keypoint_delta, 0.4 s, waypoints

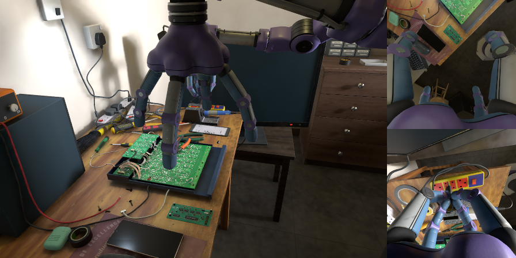R 26 420 1098, 0 100 0, 38 0 -93, 9, tips 0 -15 177, 13 0 176, 2 14 177, -16 -1 178. L -10 221 419, 0 100 0, 30 0 95, 195, tips 0 110 179, 110 0 179, 0 -110 179, -110 0 179. Camera 506, -1 48 88, 100 3 0

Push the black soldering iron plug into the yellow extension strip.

R500499500503500496497500504t500500500i500500500m498498499r504501498 L500500500
